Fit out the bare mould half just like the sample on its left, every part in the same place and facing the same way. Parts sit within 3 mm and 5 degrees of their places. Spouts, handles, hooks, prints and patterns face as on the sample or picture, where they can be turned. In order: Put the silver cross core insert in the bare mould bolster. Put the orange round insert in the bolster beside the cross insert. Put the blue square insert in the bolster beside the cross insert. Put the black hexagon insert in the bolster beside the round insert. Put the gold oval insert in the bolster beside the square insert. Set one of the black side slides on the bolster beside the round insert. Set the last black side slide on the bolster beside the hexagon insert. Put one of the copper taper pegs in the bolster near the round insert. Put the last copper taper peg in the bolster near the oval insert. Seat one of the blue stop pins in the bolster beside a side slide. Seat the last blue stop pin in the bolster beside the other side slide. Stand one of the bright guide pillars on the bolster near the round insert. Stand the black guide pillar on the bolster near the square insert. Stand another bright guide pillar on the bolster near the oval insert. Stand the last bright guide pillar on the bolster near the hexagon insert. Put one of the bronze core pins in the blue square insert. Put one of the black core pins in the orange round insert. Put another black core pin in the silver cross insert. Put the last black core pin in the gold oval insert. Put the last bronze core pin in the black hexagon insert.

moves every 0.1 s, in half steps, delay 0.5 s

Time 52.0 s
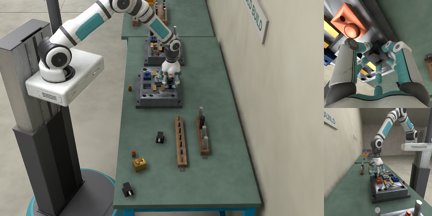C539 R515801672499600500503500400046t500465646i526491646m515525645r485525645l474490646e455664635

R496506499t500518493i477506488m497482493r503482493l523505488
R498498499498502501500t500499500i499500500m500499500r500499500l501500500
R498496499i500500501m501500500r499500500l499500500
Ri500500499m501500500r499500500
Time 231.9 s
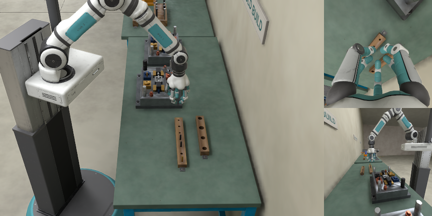C539 R524783610501600500597499477028t500478647i521493647m513518647r487518647l479493647e453646602

R502572451500500500500
R499564475
R497544490
R498522499
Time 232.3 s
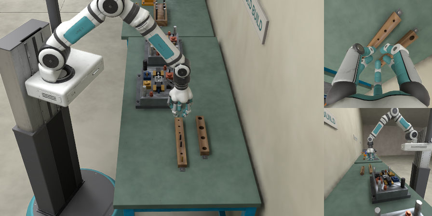C539 R526787588500600500597500477028t500478647i521493647m513518647r487518647l479493647e456649591

hold
hold
hold
R498512499t500502500i498500500m499498500r501499500l501501500
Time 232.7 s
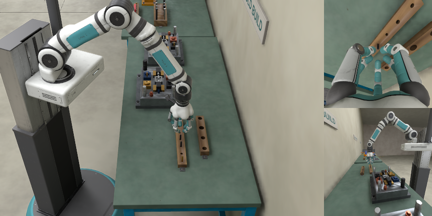C539 R527800581500600500597500477028t500478647i521493647m513518647r487518647l479493647e462658587

R498526499t500505500i495501500m497495500r503496500l505502500
R498532499t500505500
R498528499t500505500i495502500m496495500r503496500l505502500
R498520499t500505500i495502500m496495500r503496500l505502500
R496514499t500505500i495502500m496495500r503496500l505502500
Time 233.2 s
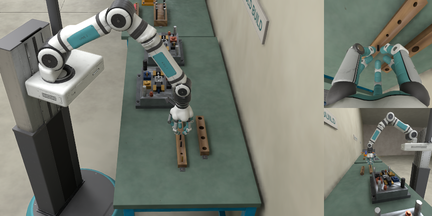C539 R527801581500600500597500477028t500478647i521493647m513518647r487518647l479493647e463659587

Rt500506500i494502500m496494499r503495500l505502500
R498500499t500506500i494502500m496494499r504495500l506502500
Rt500506499i494502499m495493501r504495499l506502499
Rt500501499i491503501m498497499r505493500l508502501
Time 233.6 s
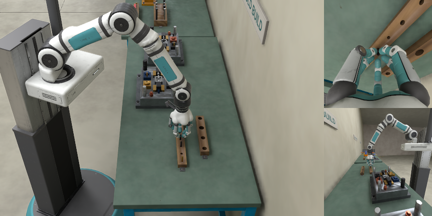C539 R527808581500600500597500477016t500485647i516495647m509513647r490514647l484495647e466664587

Rt500506496i488503497m494491493r505492497l507502496
Rt500515491i481506485m487482483r511485487l519506486
Rt500522486i471510472m482475476r516478477l528509475
Rt500524484i469510469m482473474r518476475l531510473
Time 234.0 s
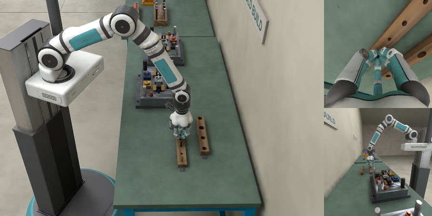C539 R527809581500600500597500477006t500490648i511496648m506509649r493510648l489497648e466664587

Ri470509472m482474475r517477477l529509475
Rt500522485i470508475r517477478l529509476
R498496499
R498484499
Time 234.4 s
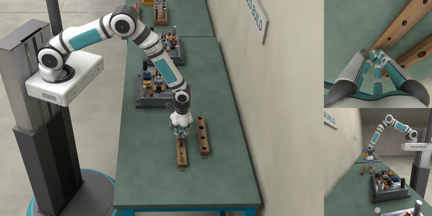C539 R527810581500600500597500477002t500491647i508498650m504507648r494507648l491497648e466665587

R498468501
R497444503
R494422508
R491406519
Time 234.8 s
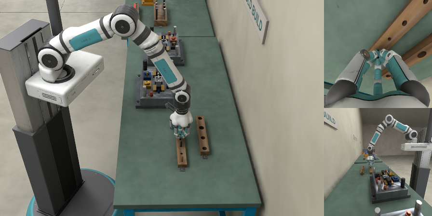C539 R527810581500600500597500477001t500491647i509498647m504507647r495507647l492497647e466664587

R486404537i470507475
R481420562
R474440583
R470464596
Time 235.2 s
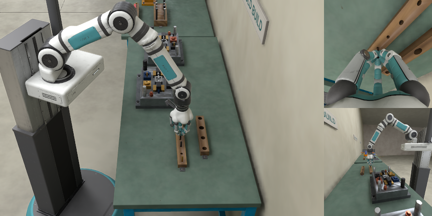C539 R527801581501600500597500477001t500491647i509498647m504507647r495507647l492497647e461657588

R468482603
R466494606
R466498606i470506475m483474476r516477479
R466498606
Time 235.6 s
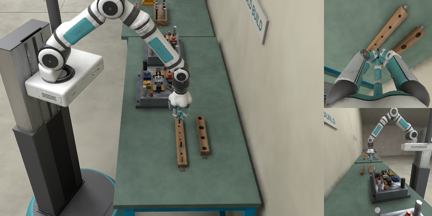C539 R523783592501600500597499477001t500491647i509498647m504507647r495507647l492497647e452645595

R466498606
R466498606
R468498605
R468498605
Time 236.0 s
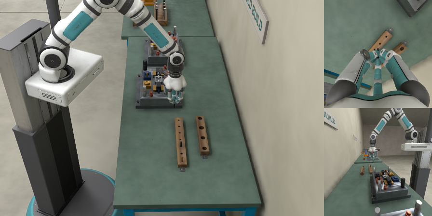C539 R517780615500600500597499477001t500491647i509498647m504507647r495507647l492497647e448642605

R466498606
R466498604
R466498604
R467500601i469505475r516478479
